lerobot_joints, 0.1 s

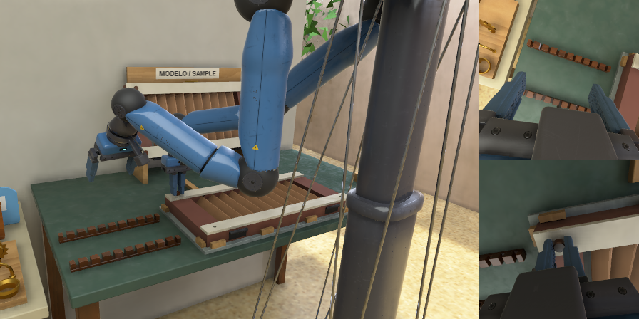R joints -36 40 37 0 -78 44, 538 119 64, 0 0 -100, -13 -99 0, 16. L joints 38 -7 128 19 -94 -32, 420 391 216, 52 0 -85, 0 -100 0, 94. Torso joints 810. Base. Camera -503 769 558, 72 -63 -30, -65 -76 5
{"right_j1.pos": -36.1, "right_j2.pos": 40.5, "right_j3.pos": 37.5, "right_j4.pos": 0.1, "right_j5.pos": -77.8, "right_j6.pos": 43.6, "right_grip.pos": 18, "left_j1.pos": 38.1, "left_j2.pos": -7.4, "left_j3.pos": 127.8, "left_j4.pos": 18.8, "left_j5.pos": -94.3, "left_j6.pos": -32.2, "left_grip.pos": 100, "t1.pos": 810.1, "forward.pos": 0.0, "left.pos": 0.0, "turn_left.pos": 0.0}

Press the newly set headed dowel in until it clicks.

{"right_j1.pos": -36.1, "right_j2.pos": 41.1, "right_j3.pos": 35.8, "right_j4.pos": 0.1, "right_j5.pos": -76.8, "right_j6.pos": 43.5, "right_grip.pos": 35, "left_j1.pos": 38.1, "left_j2.pos": -7.4, "left_j3.pos": 127.7, "left_j4.pos": 18.8, "left_j5.pos": -94.2, "left_j6.pos": -32.2, "left_grip.pos": 100, "t1.pos": 810.3, "forward.pos": 0.1, "left.pos": 0.1, "turn_left.pos": 0.0}
